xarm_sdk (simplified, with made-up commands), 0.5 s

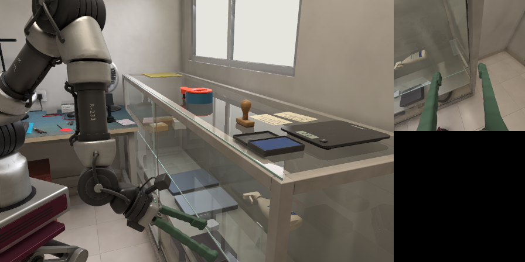R 110 -559 492, 44 -69 -58, -84 -54 1, 96. Camera -399 -757 902, 88 38 -29, 40 -92 0
arm.set_servo_cartesian([109.6, -558.7, 492.0, 179.2, -54.7, -56.5])
arm.set_gripper_position(846)

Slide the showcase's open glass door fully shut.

arm.set_servo_cartesian([110.4, -559.0, 490.8, 179.4, -54.7, -56.4])
